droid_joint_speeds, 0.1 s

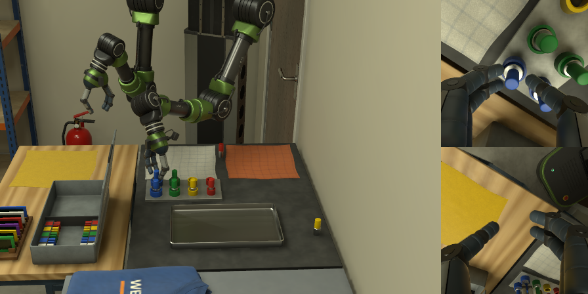R joints -3 6 140 -22 -109 -161, 440 -243 988, 0 0 -100, -86 51 0, 40, tips 0 -29 145, 12 28 146, -12 28 146. L joints -21 27 88 -37 -103 -114, 610 77 882, -3 -5 -100, 54 84 -5, 28, tips 0 23 145, 12 -22 146, -12 -22 147. Torso joints 577. Base. Camera 2124 862 1868, -83 -31 -46, -36 93 2

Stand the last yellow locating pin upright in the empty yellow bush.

[0.00, 0.00, 0.00, 0.00, 0.00, 0.00, 0.69, 0.000, 0.000, 0.000, 0.000, 0.000, 0.000, 0.000, 0.000, 0.000, 0.00, -0.01, 0.08, -0.01, -0.06, -0.05, 0.77, 0.000, 0.000, 0.000, 0.000, 0.000, 0.000, 0.000, 0.000, 0.000, 0.000, 0.000, 0.000, 0.00]
